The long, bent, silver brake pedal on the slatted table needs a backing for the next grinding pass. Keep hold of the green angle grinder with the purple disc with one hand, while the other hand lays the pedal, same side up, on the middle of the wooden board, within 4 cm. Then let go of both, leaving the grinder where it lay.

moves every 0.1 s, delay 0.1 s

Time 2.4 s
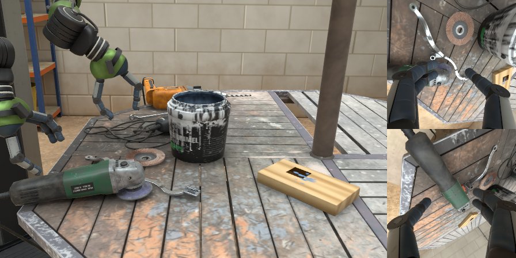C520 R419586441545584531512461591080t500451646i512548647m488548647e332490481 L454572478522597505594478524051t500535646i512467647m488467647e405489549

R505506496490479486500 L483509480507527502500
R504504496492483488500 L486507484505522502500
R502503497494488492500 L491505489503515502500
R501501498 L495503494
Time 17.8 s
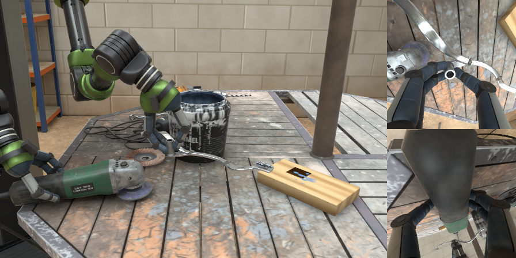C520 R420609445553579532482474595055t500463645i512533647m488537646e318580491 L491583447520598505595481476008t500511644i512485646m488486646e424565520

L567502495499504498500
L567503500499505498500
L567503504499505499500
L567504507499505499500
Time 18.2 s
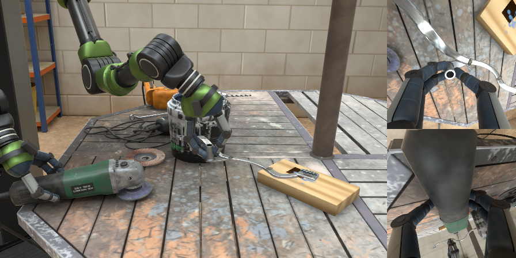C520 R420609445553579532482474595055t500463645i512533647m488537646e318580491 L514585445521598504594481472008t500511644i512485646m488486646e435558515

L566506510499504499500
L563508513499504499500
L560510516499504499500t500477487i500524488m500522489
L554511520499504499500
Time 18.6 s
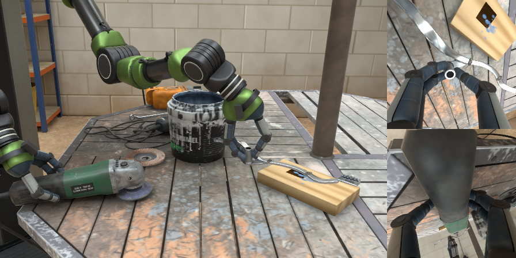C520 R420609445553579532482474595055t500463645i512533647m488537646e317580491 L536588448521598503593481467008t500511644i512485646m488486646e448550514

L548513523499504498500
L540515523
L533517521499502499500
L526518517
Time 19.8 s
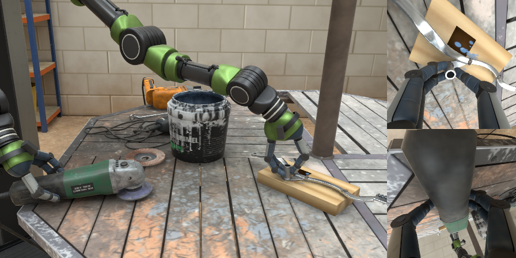C520 R420609445553579532482474595055t500463645i512533647m488537646e317580491 L560604459521598500591480463008t500511644i512485646m488487646e464537517

hold
Rt500532491i500474492 L499500501500500500500t500488495i500513495m500511496
Lt500499500i500500501m500500501
Lt500501500i500498500m500498500
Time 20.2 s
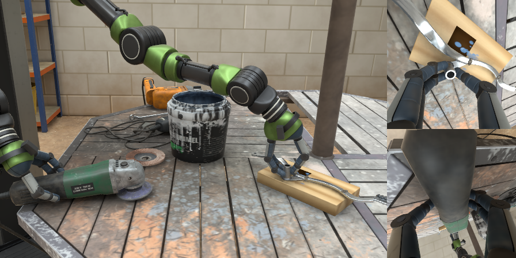C520 R420609445553579532482474595055t500463645i512533647m488537646e317580491 L560604459521598501591481463009t500512645i512485646m488487646e464537517

Lt500502499i500497500m500497500
Lt500503499i500497499m500496499
Lt500508500i500493500m500492500
Lt500510501i500493501m500492501
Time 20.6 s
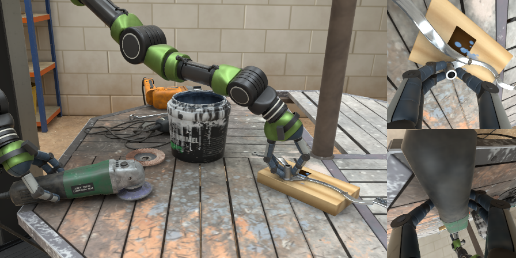C520 R420609445553579532482474595055t500463645i512533646m488537646e317580491 L560604459521598501591481463015t500515644i512482646m488483645e464536517

Lt500508501i500496501m500495501
hold
hold
Rt500517497i500487497m500486498 L498495501t500505500i500495500m500495500
Rt500499500i500499500m500499500 L498489501
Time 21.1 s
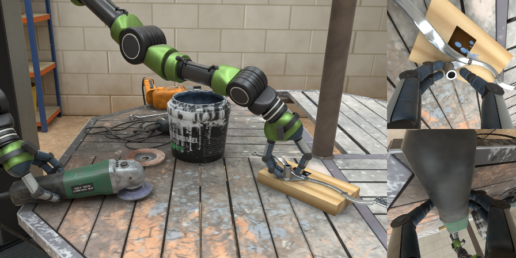C520 R420609445553579532482474595055t500463645i512533646m488537646e317580491 L560604459521598501591480463029t500524645i512477647m488477646e464536517

Rt500498500i500501500m500501500 L497479502m500495500
Rt500498500i500503500m500503500 L496468503t500502500
Rt500497500i500504500m500504500 L493461506
Rt500493500i500511500m500508500 L487458509
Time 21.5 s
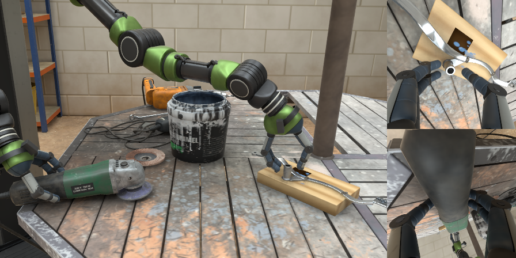C520 R420609445553579532482474595060t500460645i512535647m488539647e317580491 L559598460521598500591480463039t500528645i512472647m488472646e463539518

R499496499t500484500i500518500m500515500 L483459511
R499488497t500487500m500511500 L481463513
R500477494i500510500 L482468512
R501466491 L484474511
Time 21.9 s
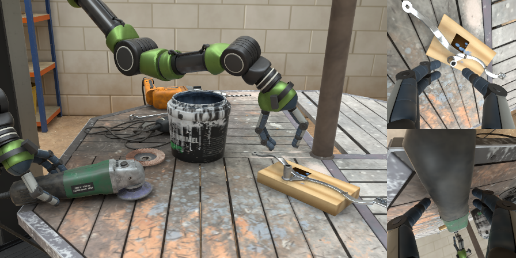C520 R420608445553579532482474595086t500448645i512549647m488551647e318580490 L555585463522598500591480463040t500529645i512472647m488472646e459546521

R502458487 L488481508
R503453483t500500501 L492489505
R504453480
R504457479
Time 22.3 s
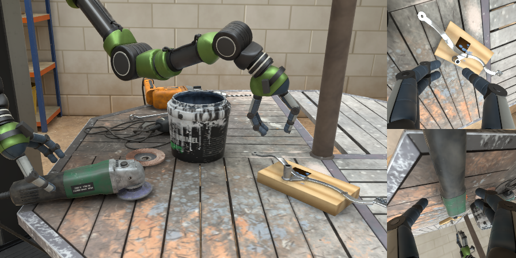C520 R421595441553579531482474595091t500445645i512553647m488553647e324580486 L551578466522598500591480463040t500529645i512472647m488472646e456549523

R503463481
R502469484
R501477488
R500486493
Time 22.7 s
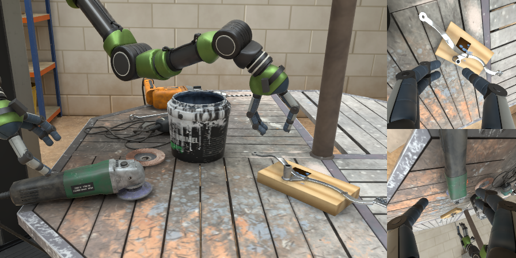C520 R423582434553579532482474595090t500446646i512553647m488553647e333580479 L550578466521598500591481463040t500529645i512472647m488472646e456549523

hold
hold
hold
hold
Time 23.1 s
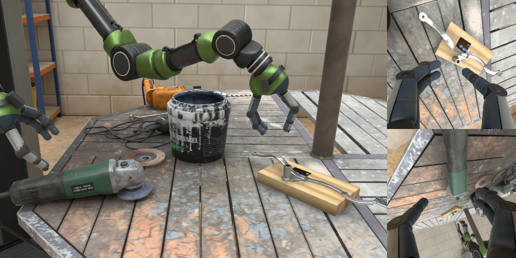C520 R423579432553579532482474595090t500446646i512553647m488553647e336579477 L550578466521598500591480463040t500529645i512472647m488472646e456549523

hold
hold
R499500500
hold
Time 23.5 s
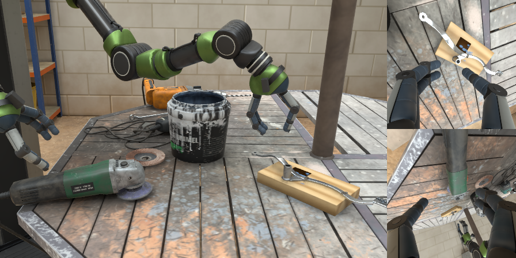C520 R423579432553579532482474595090t500446646i512553647m488553647e336579477 L550578466521598500591480463040t500529645i512472647m488472646e456549523

L499499500
hold
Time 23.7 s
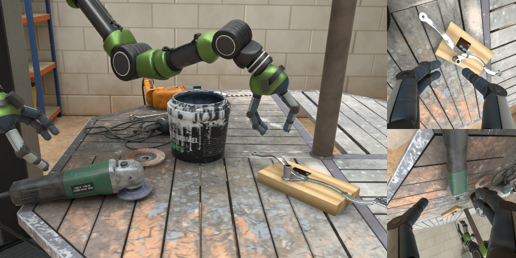C520 R423579432553579532482474595090t500446646i512553647m488553647e336579477 L550578466521598500591481463040t500529645i512472647m488472646e456549523

hold
hold
hold
hold
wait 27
done
